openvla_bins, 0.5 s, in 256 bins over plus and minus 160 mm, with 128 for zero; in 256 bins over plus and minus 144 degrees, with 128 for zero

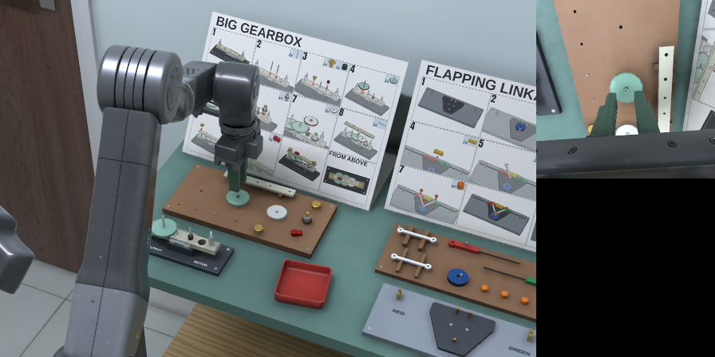R -59 4 1726, -3 76 65, 39 -59 71, 20. Base. Camera 1195, 2 -76 -65

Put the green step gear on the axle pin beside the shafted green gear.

128 143 141 128 129 128 47 128 128 128
